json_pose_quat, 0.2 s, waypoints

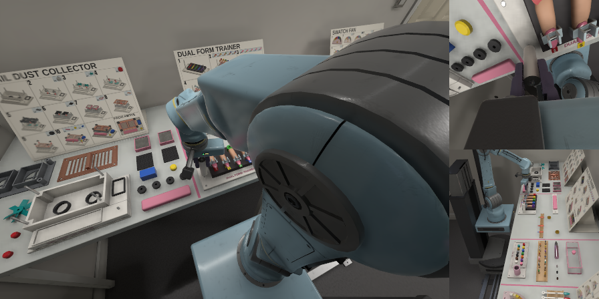R 329 109 86, 0 0 -100, -26 -96 0, 20. Base. Camera 12 154 502, 61 -26 -75, -38 -92 0
{"arm": {"position": [0.329, 0.109, 0.086], "rotation": [0.000, -0.991, 0.132, 0.001], "gripper": 0.020}, "base": [0.000, 0.000, 0.000]}

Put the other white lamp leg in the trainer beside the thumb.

{"arm": {"position": [0.330, 0.109, 0.067], "rotation": [0.000, -0.991, 0.132, 0.000], "gripper": 0.011}}
